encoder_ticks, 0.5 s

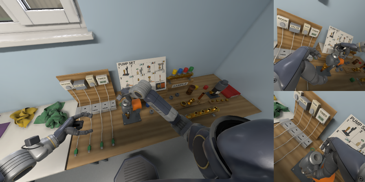R joints 27 35 -58 109 24 -86 30, 475 -33 279, -2 15 -99, 95 30 3, 35, tips 15 13 111, 15 81 112, 6 44 74, -10 40 66, -22 39 60. L joints 96 96 -135 127 43 18 90, 345 169 328, 8 -88 -48, -100 -9 0, 66, tips 15 -6 124, 24 -87 125, 6 -87 125, -10 -40 66, -21 -39 59. Torso joints 780. Base. Head -14 49. Camera 108 -18 788, 64 -16 -75, -25 -97 0
2354,2451,1386,3286,2320,1071,2387,35,15,13,111,15,81,112,6,44,74,-10,40,66,-22,39,60,3142,3145,509,3489,2535,2252,3074,66,15,-6,124,24,-87,125,6,-87,125,-10,-40,66,-21,-39,59,780,0,0,2048,1885,2603

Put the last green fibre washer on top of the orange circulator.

2295,2566,1392,3289,2324,952,2424,35,15,12,111,15,82,112,6,44,74,-10,40,65,-22,39,60,3143,3145,509,3490,2535,2251,3073,66,15,-5,125,24,-87,125,7,-87,125,-10,-40,66,-21,-39,59,780,0,0,2048,1885,2603
